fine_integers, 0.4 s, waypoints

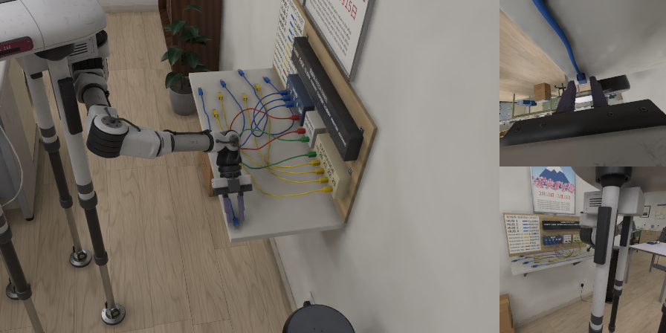R 419 -548 822, -26 -65 -71, 92 -38 1, 27. Base. Camera -211 -1331 1988, 47 55 -69, 81 -58 8
41868,-54841,82190,21321,14207,-8748,2676,0,0,0

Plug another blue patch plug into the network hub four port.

41867,-54885,82004,21357,14140,-8787,0,1,-2,2
